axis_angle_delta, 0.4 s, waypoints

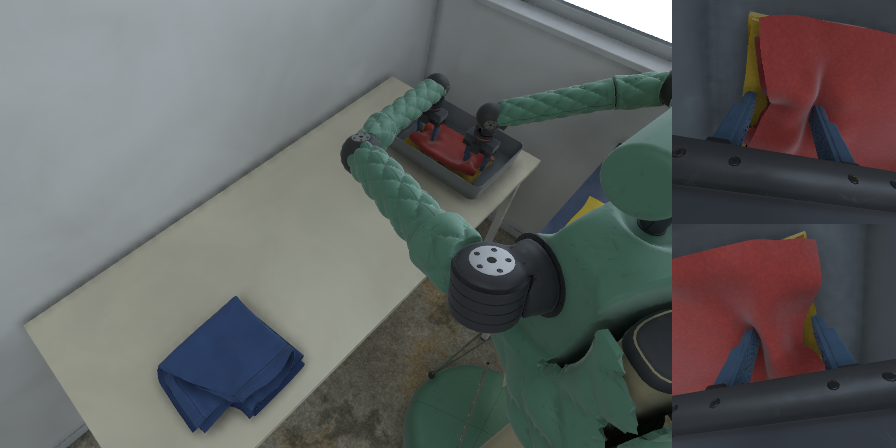R 749 -153 39, 0 0 -100, -86 -51 0, 58. L 933 -43 39, 0 0 -100, -86 -51 0, 58. Base. Camera -229 594 1219, 57 -14 -81, -24 -97 -1

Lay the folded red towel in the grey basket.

right position: -0.1 -0.1 0.2; rotation: -0.18 0.98 -0.04 0.4; gripper: 5.8
left position: 0.1 0.1 0.2; rotation: 0.75 0.48 -0.45 0.1; gripper: 5.8
base: 0.0 0.0 0.0
